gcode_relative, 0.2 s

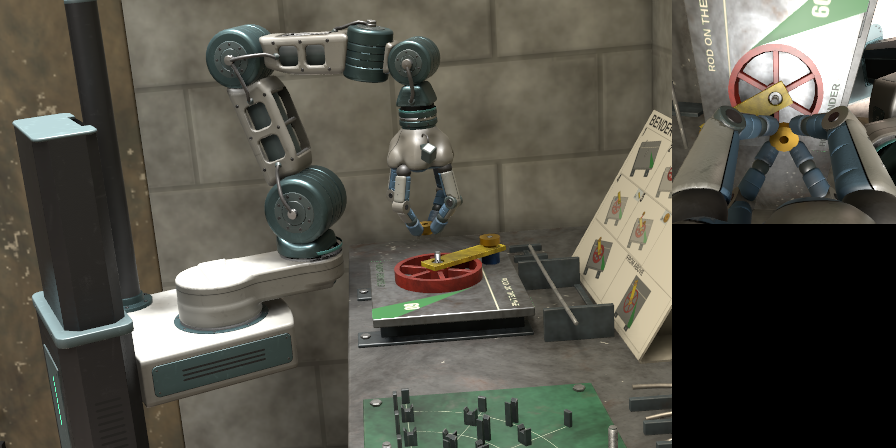R 370 -158 135, 0 0 -100, -39 92 0, 25, tips 0 -21 155, 22 0 156, 0 22 156, -22 0 156. Base. Camera -379 -1489 572, 39 88 -27, 90 -43 -9

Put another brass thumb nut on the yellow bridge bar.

G91 G1 X-0.8 Y-13.3 Z2.4 A0.2 B0.2 C9.4 S9.9
